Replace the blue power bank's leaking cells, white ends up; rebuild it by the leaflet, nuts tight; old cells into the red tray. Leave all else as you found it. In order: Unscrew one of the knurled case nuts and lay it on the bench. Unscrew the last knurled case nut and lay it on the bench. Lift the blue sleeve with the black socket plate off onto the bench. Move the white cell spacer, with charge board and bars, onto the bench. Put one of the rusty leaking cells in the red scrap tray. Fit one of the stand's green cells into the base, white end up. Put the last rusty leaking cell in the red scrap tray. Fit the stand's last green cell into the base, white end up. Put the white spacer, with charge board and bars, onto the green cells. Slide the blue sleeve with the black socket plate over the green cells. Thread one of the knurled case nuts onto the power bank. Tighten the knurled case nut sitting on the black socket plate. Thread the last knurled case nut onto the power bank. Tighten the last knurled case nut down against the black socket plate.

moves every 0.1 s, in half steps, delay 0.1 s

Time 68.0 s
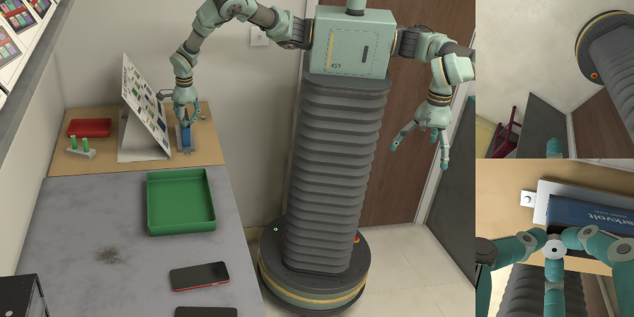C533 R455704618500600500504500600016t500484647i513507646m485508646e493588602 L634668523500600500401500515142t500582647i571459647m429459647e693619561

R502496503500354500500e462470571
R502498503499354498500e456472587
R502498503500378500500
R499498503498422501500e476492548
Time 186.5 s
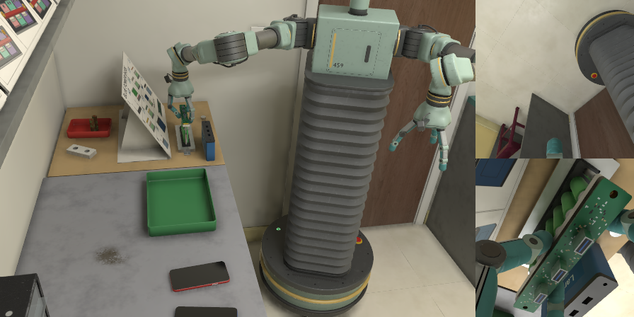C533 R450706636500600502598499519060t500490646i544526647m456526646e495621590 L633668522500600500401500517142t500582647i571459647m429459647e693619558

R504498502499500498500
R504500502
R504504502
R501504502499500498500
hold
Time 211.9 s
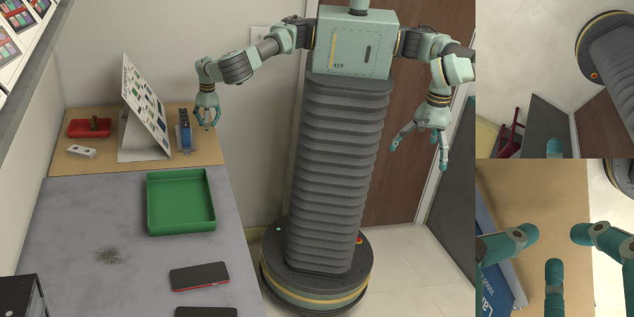C533 R474721645500600500587500451032t500476647i521512646m479511647e499636587 L633668522500600500401500517142t500582647i571459647m429459647e693619558

R459478491500526500500
R461496491500524500500
R473514495500516500500
hold
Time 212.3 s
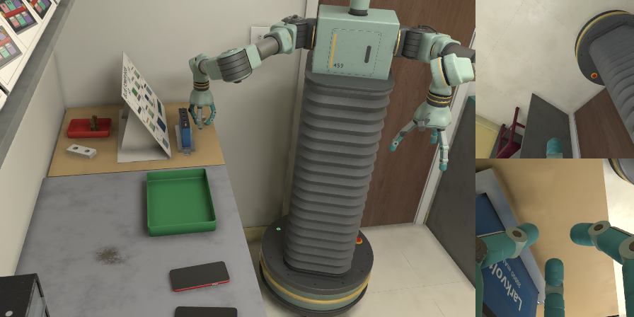C533 R468719644500600500580500440032t500476647i521512646m479511647e498634587 L633668522500600500401500517142t500582647i571459647m429459647e693619558

R496506500498504501500
R501500502
hold
hold
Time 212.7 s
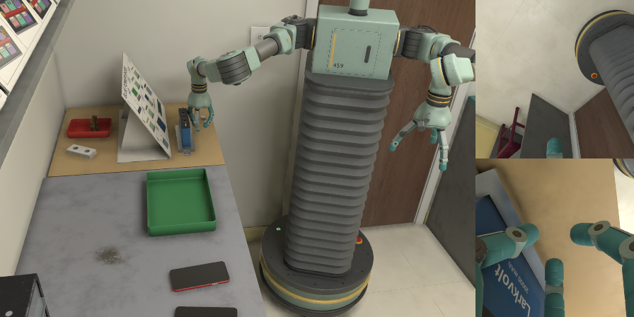C533 R466721643500600500579500438032t500476647i521512646m479511647e498636588 L633668522500600500401500517142t500582647i571459647m429459647e693619558

R526498514500496500500
R547498529500492500500
R553498550500482500500
R540496563500472500500
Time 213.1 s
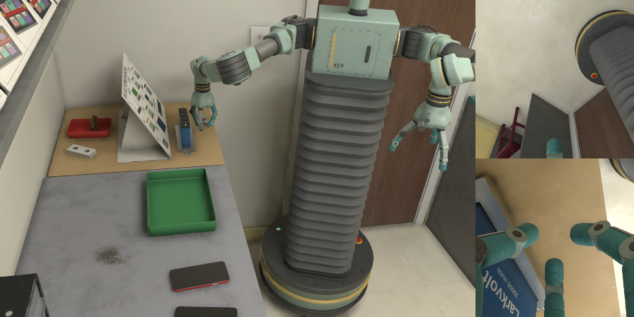C533 R471721646500600500580500440032t500476647i521512646m479511647e498636588 L633668522500600500401500517142t500582647i571459647m429459647e693619558

R518496569500464500500e452498540
R503498569500462500500e448496545
R493498568500460500500
R491498565500462500500
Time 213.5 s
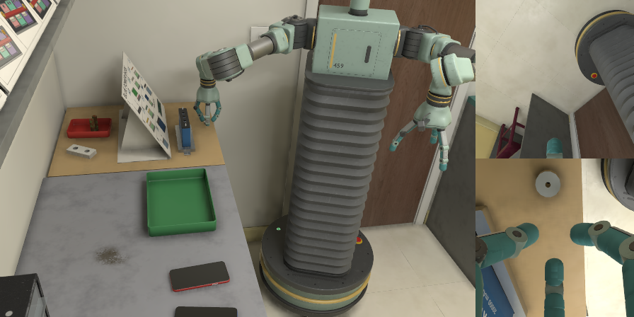C533 R474721657500600500590500457032t500476647i521512646m479511647e490636594 L633668522500600500401500517142t500582647i571459647m429459647e693619558

R490498559500464500500
R491498549500470500500
R494496532
R499496517500490500500
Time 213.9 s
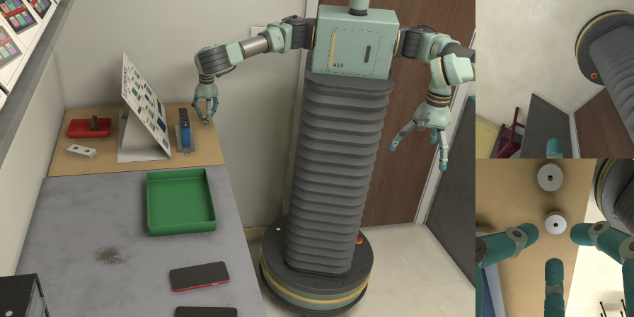C533 R472721666500600499597500475032t500476647i521512646m479511647e482636602 L633668522500600500401500517142t500582647i571459647m429459647e693619558

hold
hold
hold
R504514502
R506530501
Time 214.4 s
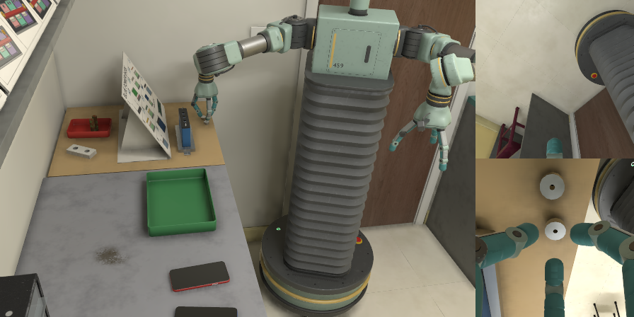C533 R471721667500600500598500478032t500476647i521512646m479511647e481636604 L633668522500600500401500517142t500582647i571459647m429459647e693619558

R506540501
R503538501
R503526501501500502500
hold
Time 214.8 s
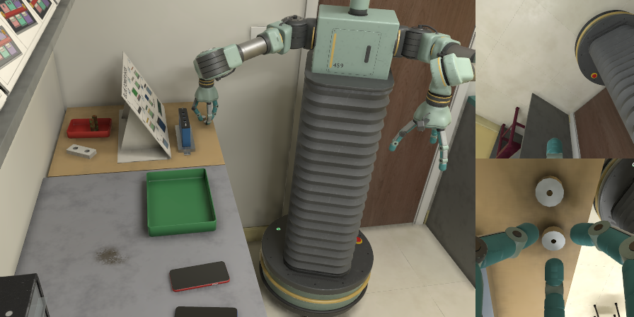C533 R472726667500600499598500478032t500476647i521512646m479511647e481641604 L633668522500600500401500517142t500582647i571459647m429459647e693619558

hold
hold
hold
Rt500506500i496498500m505498500
hold
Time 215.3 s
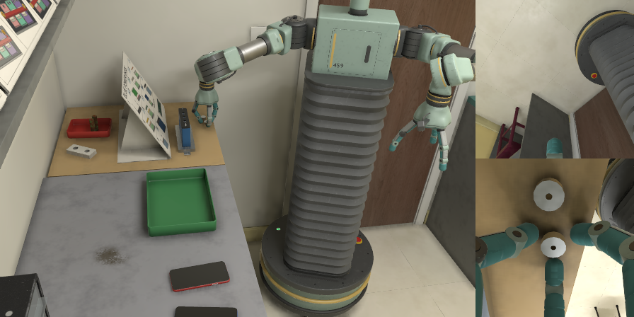C533 R472728667500600500598500478032t500476647i521512646m479511647e482643604 L633668522500600500401500517142t500582647i571459647m429459647e693619558

Rt500506500i496498500m505498500
Rt500506500i496497500m505497500
Rt500506500i496497500m505497500
Rt500506500i496497500m505497500
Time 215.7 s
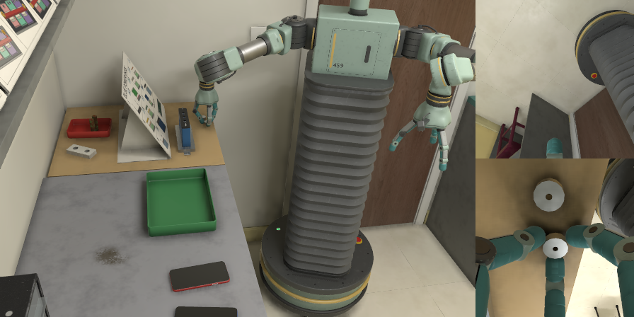C533 R472728667500600500598500478021t500483647i517510647m484509647e482643604 L633668522500600500401500517142t500582647i571459647m429459647e693619558

Rt500503498i497499498m503498498
Rt500506496i493496496m507496495
Rt500509495i489494494m511493493
Ri489493494m512493494
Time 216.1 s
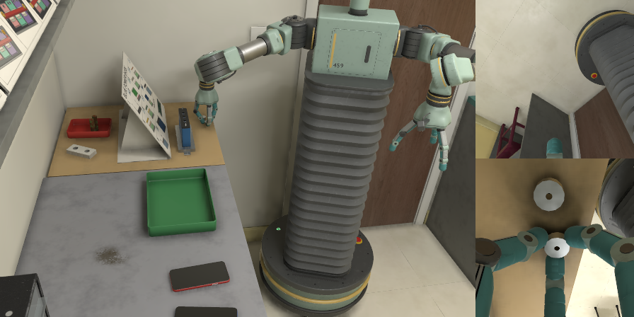C533 R472728667500600500598500478018t500485647i515509647m486508647e482643604 L633668522500600500401500517142t500582647i571459647m429459647e693619558

Rm511494494
Ri489493494
hold
hold
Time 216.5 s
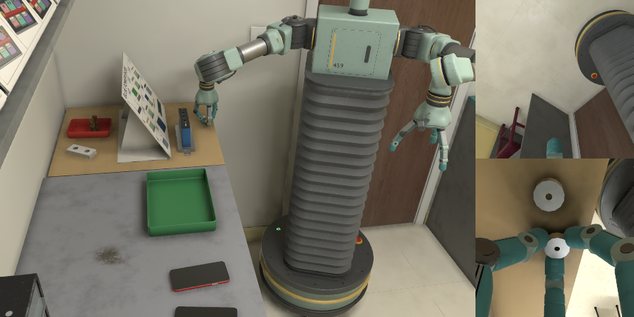C533 R472728667500600500598500478016t500485646i515509646m487508646e482643604 L633668522500600500401500517142t500582647i571459647m429459647e693619558

R502488503
R502478503
R501462502500498500500
R502446499500492500500
